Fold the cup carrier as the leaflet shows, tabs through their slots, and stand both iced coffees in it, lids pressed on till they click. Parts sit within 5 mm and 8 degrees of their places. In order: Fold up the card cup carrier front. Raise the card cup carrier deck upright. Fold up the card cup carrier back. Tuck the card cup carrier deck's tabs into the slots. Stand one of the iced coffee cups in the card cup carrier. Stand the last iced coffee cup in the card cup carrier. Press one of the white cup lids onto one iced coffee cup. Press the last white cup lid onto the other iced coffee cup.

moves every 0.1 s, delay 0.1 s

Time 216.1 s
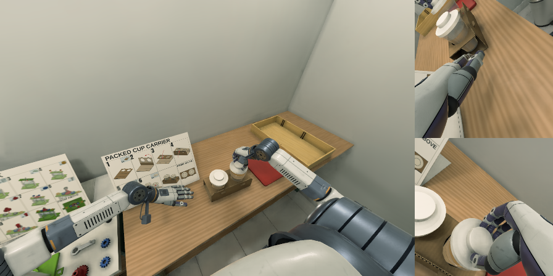C541 R543646365500600500453500588044t515517624i521577625m504576625r488571621l473573610e609611284 L459671322500600500410500455030t555396575i527357597m504347602r482355598l460377585e389597252

hold
R500504500
R500507500
R500511500
R500513500
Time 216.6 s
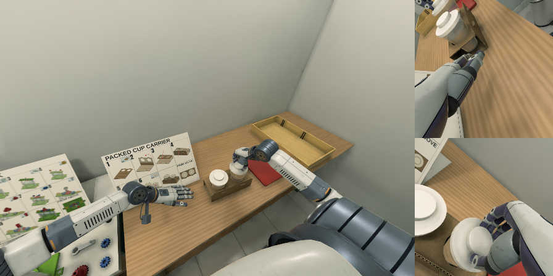C541 R543649366500600500453500588046t515516624i521577625m504577625r488571622l473573610e609612283 L459671322500600500410500455030t555396575i527357597m504347602r482355598l460377585e389597252

R499513499
R499511499
R500510500
R501511500
R501514500
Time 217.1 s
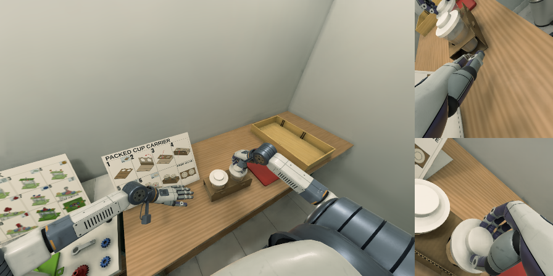C541 R543653366500600501453499588046t514515624i521577625m504576624r488571621l473573610e608614282 L459671322500600500411500455030t555396575i527357597m504347602r482355598l460377585e389597253

R501515500
R501516500
R501516500
R501516500
hold
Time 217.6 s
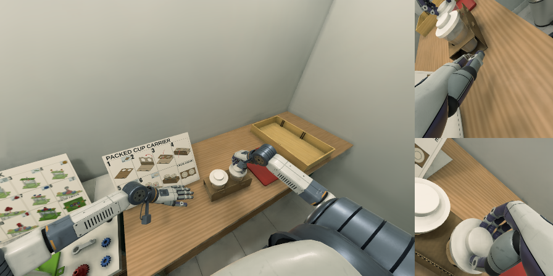C541 R543653367500600502453498588047t514514624i521576625m504575623r488571621l473573610e608614283 L459671322500600500411500455030t555396575i527357597m504347602r482355598l460377585e390597253

hold
R501513500t501505500i500498500
R501509500t500501500i500501500m500500501
R501506500t500498500i500502500m500502500r500502500l500502500
R501502499t500496500i500505500m500505500r500505500l500505500
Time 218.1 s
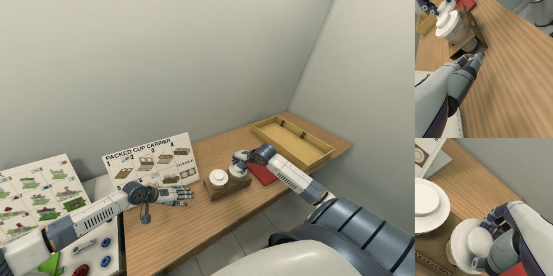C541 R543653366500600501453499588048t514512624i521577625m504575623r488571622l473573610e608614282 L459671322500600500410500455030t555396575i527357597m504347602r482355598l460377585e390597253

R501501499t500490500i500512500m500513501r500515500l500514500
R501499499t501484500i500520500m500521502r500518501l500518498
R500498500t501490500i500514500m500521501r500517500
R500496500i500505500m500508501
R500492500t500501500m500499500l500504499
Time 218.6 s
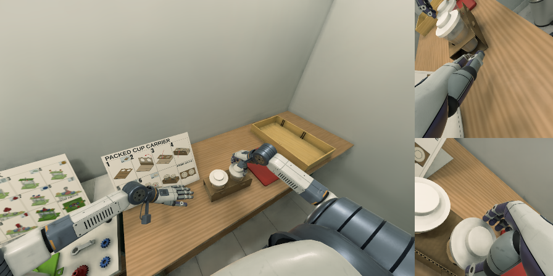C541 R543653365500600500453500588084t515498624i521596625m504599625r488594622l472593608e608613282 L459671322500600500410500455030t555396575i527357597m504347602r482355598l460377585e389597252

R501486500m500496500
R503477500
R508469499
R520466498
R533468496
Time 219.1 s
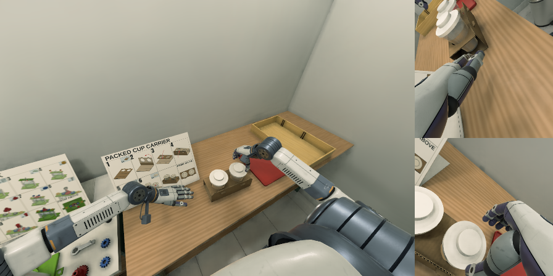C541 R547641365500600500453500588080t515499624i521595625m504595625r488595622l473594607e612608283 L459671322500600500410500455030t555396575i527357597m504347602r482355598l460377585e389597252

R540471494
R540474494
R532479496
R521486498
R510494499
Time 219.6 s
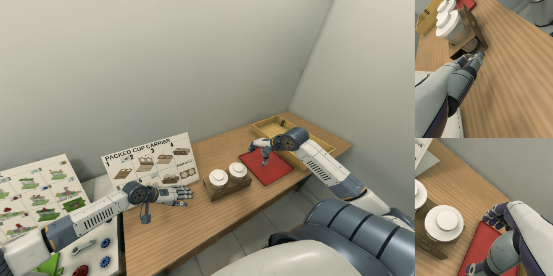C541 R563629363500600500453500588080t515499624i521595625m504595625r488595622l473594607e618602276 L459671322500600500411500455030t555396575i527357597m504347602r482355598l460377585e389597252

hold
hold
hold
hold
hold
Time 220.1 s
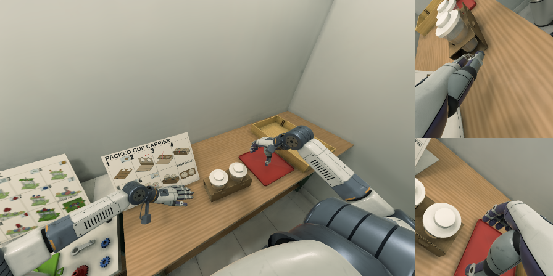C541 R564629363500600500453500588080t515499624i521595625m504595625r488595622l473594607e618602275 L459671322500600500411500455030t555396575i527357597m504347602r482355598l460377585e389597252

hold
hold
hold
hold
hold
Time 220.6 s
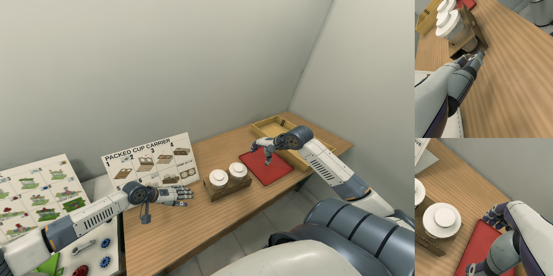C541 R564629363500600500453500588080t515499624i521595625m504595625r488595622l473594607e618602275 L459671322500600500410500455030t555396575i527357597m504347602r482355598l460377585e389597252

done
